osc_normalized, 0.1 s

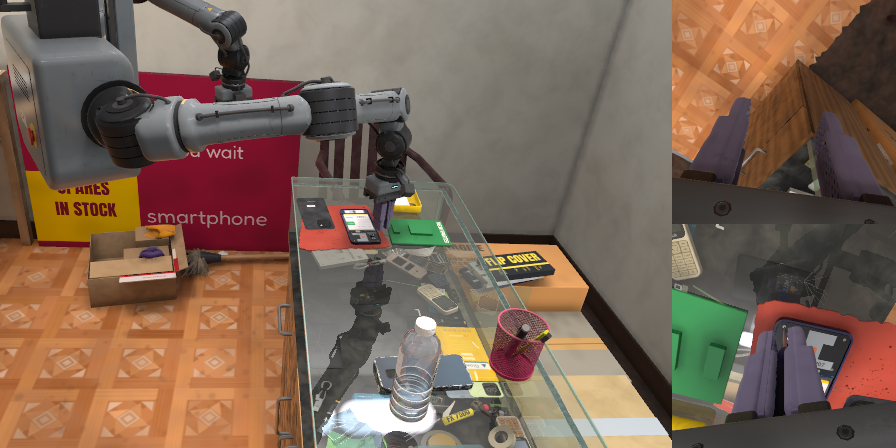R 583 -314 1019, 0 0 -100, -100 0 0, 9. L 475 252 1061, 0 -1 -100, 100 0 0, 50. Base. Camera -258 -1244 1723, 52 69 -50, 82 -56 9

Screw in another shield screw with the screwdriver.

[-0.003, 0.000, 0.000, 0.001, 0.004, -0.351, 1.00, 0.000, 0.000, 0.000, 0.000, 0.000, 0.000, -0.07, 0.000, 0.000, 0.000]
